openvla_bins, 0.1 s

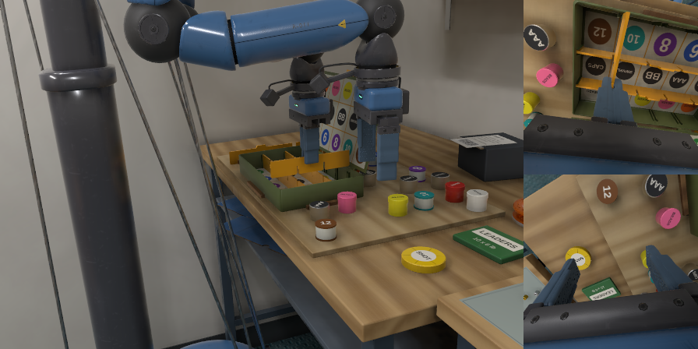R 183 -19 800, 6 95 30, -9 -30 95, 94. L 98 -36 1009, 6 95 31, -31 -28 91, 2. Base. Camera 376, -6 -95 -31

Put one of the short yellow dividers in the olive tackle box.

128 128 128 128 128 128 255 128 129 128 128 127 128 1 128 128 128
